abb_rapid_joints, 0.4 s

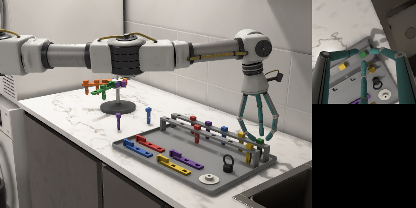R joints 95 54 -86 26 -97 83 -63, 659 -673 84, 15 -12 -98, -82 -57 -5, 32, tips 0 -23 200, 19 11 200, -20 11 200. Torso joints 353. Base. Camera -357 -1445 588, 59 75 -31, 79 -62 0
MoveAbsJ [94.9,53.9,-86.2,26.1,-97.2,83.0,-62.6], vmax, fine, tool0;
g_MoveTo 32.0;
Set_thumb [0.0,-22.5,199.7];
Set_index [19.4,11.0,199.6];
Set_middle [-19.6,10.9,199.5];
Set_torso [353.0];
Set_base [0.0,0.0,0.0];

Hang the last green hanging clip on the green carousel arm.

MoveAbsJ [93.5,53.8,-86.0,25.7,-96.8,82.0,-62.7], vmax, fine, tool0;
g_MoveTo 13.7;
Set_thumb [0.0,-11.6,197.7];
Set_index [8.5,4.7,196.6];
Set_middle [-8.4,4.5,196.6];
Set_base [0.0,0.1,0.0];
